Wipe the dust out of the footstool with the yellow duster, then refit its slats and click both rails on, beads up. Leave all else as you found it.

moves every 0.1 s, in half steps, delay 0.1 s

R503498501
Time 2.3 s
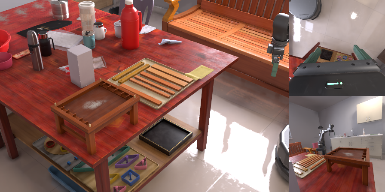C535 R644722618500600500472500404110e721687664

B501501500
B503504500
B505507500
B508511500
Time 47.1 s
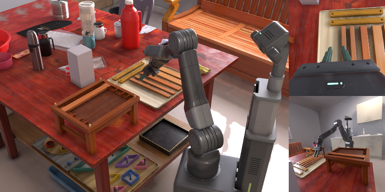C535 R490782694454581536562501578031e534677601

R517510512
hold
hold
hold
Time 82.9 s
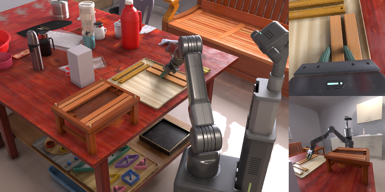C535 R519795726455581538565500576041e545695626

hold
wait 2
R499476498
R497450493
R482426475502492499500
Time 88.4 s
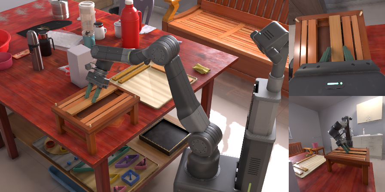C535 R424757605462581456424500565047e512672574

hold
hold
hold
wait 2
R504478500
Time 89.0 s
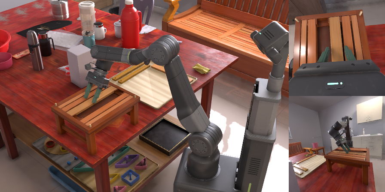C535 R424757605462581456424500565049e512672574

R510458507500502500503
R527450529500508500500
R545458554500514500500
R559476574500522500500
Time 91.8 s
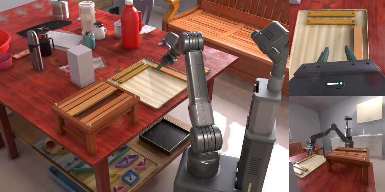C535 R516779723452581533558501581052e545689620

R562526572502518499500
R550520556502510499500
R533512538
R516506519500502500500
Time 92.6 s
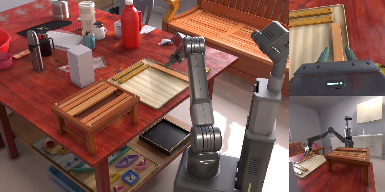C535 R528784737456581538565500576052e549698629

R502510499
R502524499500498500500
R503538501
R503542501502498499500
R502536499
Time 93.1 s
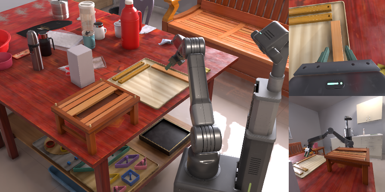C535 R528791738456582537565500576052e549701632

R501524497
R501512497
hold
hold
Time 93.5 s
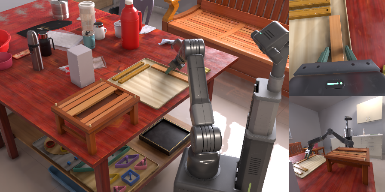C535 R528795737456581537564500577052e549703633

R499498498501500502478
hold
R500498500500500500500
hold
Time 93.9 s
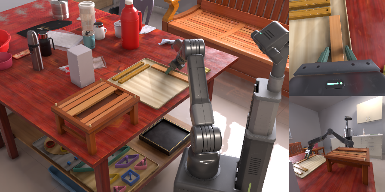C535 R528795737455581538564500577052e549703633

hold
R501498497
hold
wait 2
R499474498
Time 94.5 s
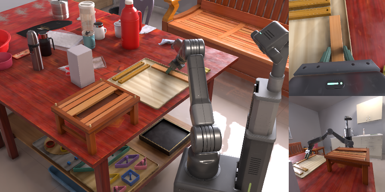C535 R528795738455581537564500577041e549703633

R497450493500498500500
R483426473502492499500
R468420451502486499500
R455424431501478497500
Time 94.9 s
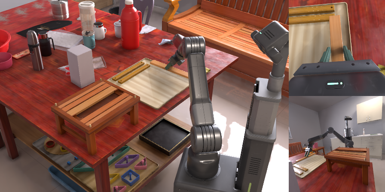C535 R525782732454581536560499580041e548695626

R445436420501472497500
R439446412502468499500
R440452409504468498500
R439456407503468496500
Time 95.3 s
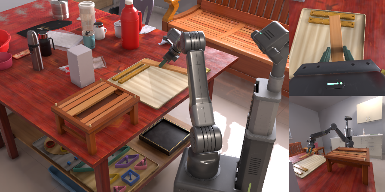C535 R514771717449581528544497590041e546685617

R437456408503468496500
R439456407504466498500
R439456407502466499500
R439458407502468499500
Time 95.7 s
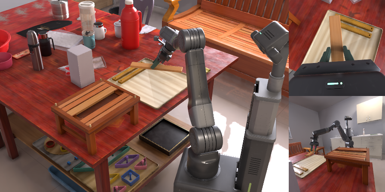C535 R499761695445582515518494598041e542674600

R439460407504468498500
R439460407504468500500
R438460405504468500500
R438464405504468500500
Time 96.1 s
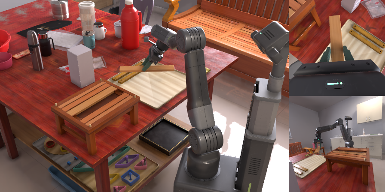C535 R485753675443582505494490599041e540668588

R438468405502468499500
R438474405502468499500
R437480403503468501500
R437488402505468502500
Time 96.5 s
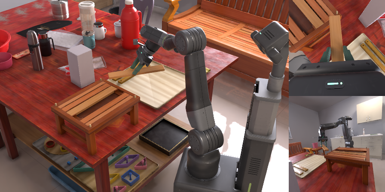C535 R474748657443582494473488596041e539665580

R437494402504468500500
R438494401503468501500
R437492402504468503500
R439490403504468503500
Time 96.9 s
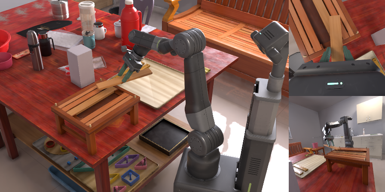C535 R458746633446582482449484585041e537663570

R439492403503468501500
R437494403503468501500
R437500403504470503500
R441510406502476504500
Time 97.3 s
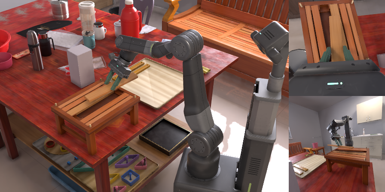C535 R444746612451582472431482570041e533663565

R445520415501482502500
R457524436501490502500
R473522457
R488512479
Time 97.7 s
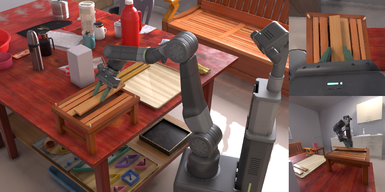C535 R435751598452582469425481564041e529663563

hold
hold
hold
hold
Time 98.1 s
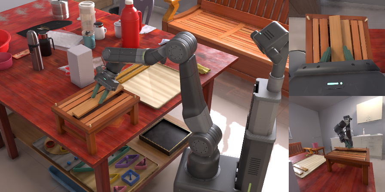C535 R434752597452582469425481564041e528663562

R502508499
R502518499
R498514496
R497506493498500501500
R497504495495500504500
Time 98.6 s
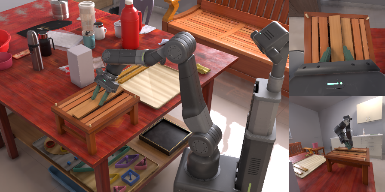C535 R434754597452582469425481564041e527664563

R501506497494500505500
R503506496495500504500
R506502495496500502500
R505500496494500492500
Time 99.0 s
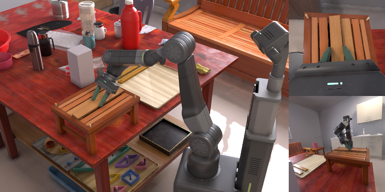C535 R434756597450579466426481565041e527664564

R501500497488500484500
R499504498484500481500
R500504500485500483500
R500502500490500489500
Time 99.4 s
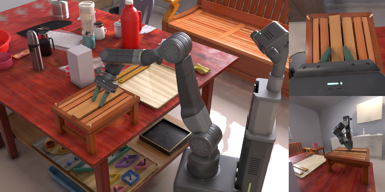C535 R434756597459581459424495565041e522667568

R499502498496500495510
R501500497500500500508
R499500498500500500500
hold
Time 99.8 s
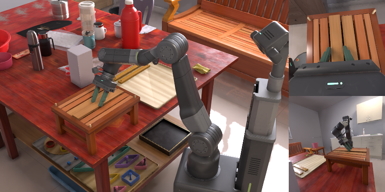C535 R434757597462581456424500565051e520667569

R502498499
hold
hold
hold
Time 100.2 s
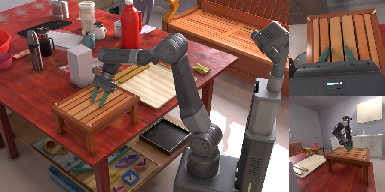C535 R433757597462581456424500565049e520667569

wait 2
R502482499
R502464499
R502446499
R502440499
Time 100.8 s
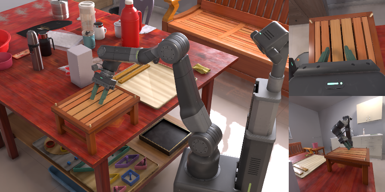C535 R434750597462581456424500565049e523666567

R501448497
R503462496
R502478499
R502492499
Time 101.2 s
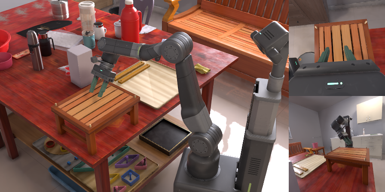C535 R434742597462581456424500565049e525665566

hold
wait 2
B499494500
B497483500
B494470500
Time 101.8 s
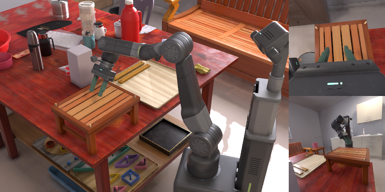C535 R434742598462581456424500565049e526665568

B492460500
B491451501
B490444501
B488438500
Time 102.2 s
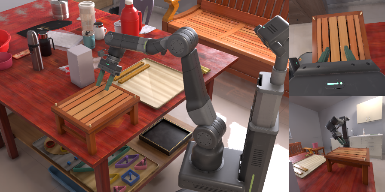C535 R443742615462581456424500565049e535665587

B487436500
B488436501
B489439501
B489443500
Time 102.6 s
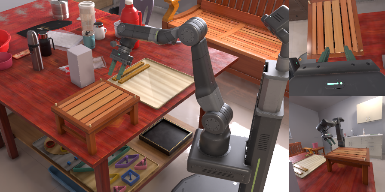C535 R455742640462581456424500565049e548665612

B490450500
B492458500
B494469500
B496480500
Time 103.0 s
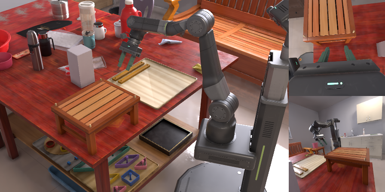C535 R465742659462581456424500565049e556665629

hold
hold
hold
hold
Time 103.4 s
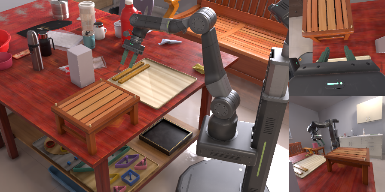C535 R466742661462581456424500565049e557665630

hold
hold
hold
R504510518500500500489
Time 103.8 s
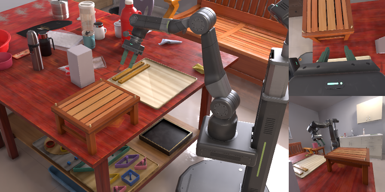C535 R466742661462581456424500565049e557665630

R506524541
R507538567
R508548583
R510556592
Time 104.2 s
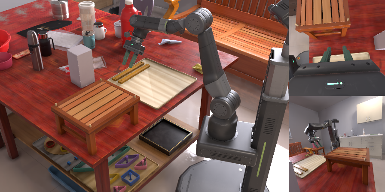C535 R467748672462581456424500565038e554668635

R511556594500498500500
R511554594
R511556594
R511556594503500501500
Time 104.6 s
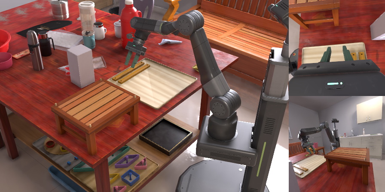C535 R469762695463581455423501564038e545678654

R511556594
R511556594502498499500
R511556594
R509554591
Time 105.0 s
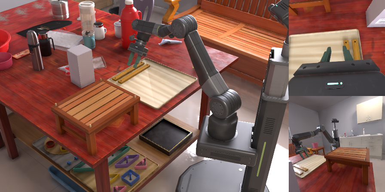C535 R471775716464581455423501563038e539691669

R508550584
R507538567
R506526546501500502500
R503512521
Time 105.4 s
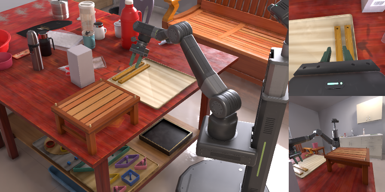C535 R473783731463581455423500563038e537702679

hold
hold
hold
R502510499
R503524501
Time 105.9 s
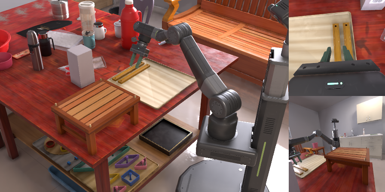C535 R473784732463581455423500563038e537705681

R503538501
R504542498
R504534498
R502524499
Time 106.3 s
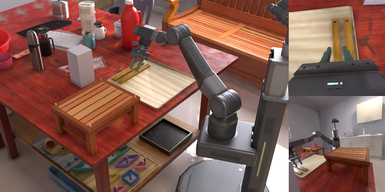C535 R473793733463581455423500563038e536708683

R501512497
hold
hold
R502496499500500500480
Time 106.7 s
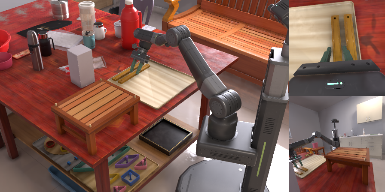C535 R473795733463581455423500563038e535709683

hold
hold
R499498498
hold
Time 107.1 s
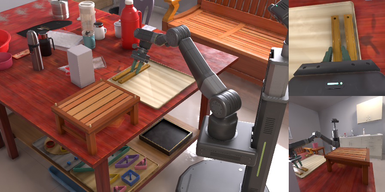C535 R473795733463581455423500563029e535709683

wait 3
R501476497
R500454496502502504500
R498438486503508512500
R493438477501514522500
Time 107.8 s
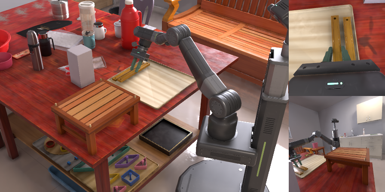C535 R473789732461581456424498564029e538703681

R491444471499520527500
R492456468497524528500
R490464465497524528500
R489468463498526525500
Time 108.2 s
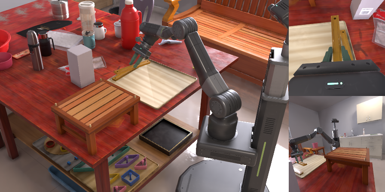C535 R471779726440571463436485575029e546691673

R489470461498528523500
R490470459497530521500
R491472458496530520500
R493474457498532519500
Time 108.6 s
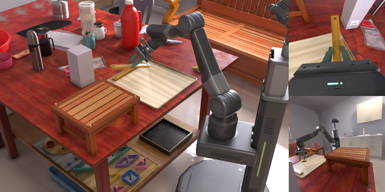C535 R468773718422559477457477587029e552681664

R493476457499532516500
R494476454498534514500
R493476452499534512500
R494478450500534509500
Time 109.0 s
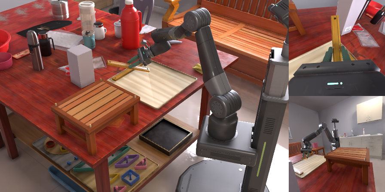C535 R466768709413549498483475595029e557673653

R495478447499534507500
R494478445498536505500
R495478443497536504500
R496478440496536502500
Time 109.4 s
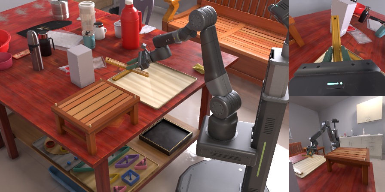C535 R465764698413545521511476596029e561666639

R497478437496534500500
R497478437495532498500
R499484450494526496500
R501490464495516498500
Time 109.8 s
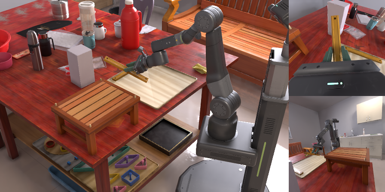C535 R464759685421546540534479592029e566662627

R501494473495512498500
R500494476495512498500e507496492
R497490475494512496500e509496491
R498486468493516494500e511496482
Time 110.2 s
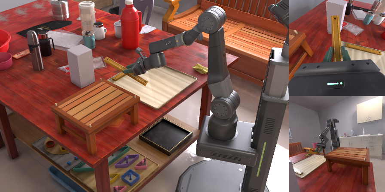C535 R464758679427550546543482588029e568661625

R499484445487520491500
R499482432482524489500
R499484432477526489500
R497486433475522485500
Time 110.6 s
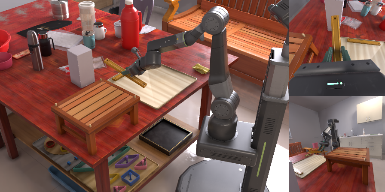C535 R464755667438560551556488582029e571660619

R498488435473518484500
R499486432473516484500
R498484430473512484500
R497484433477504489500
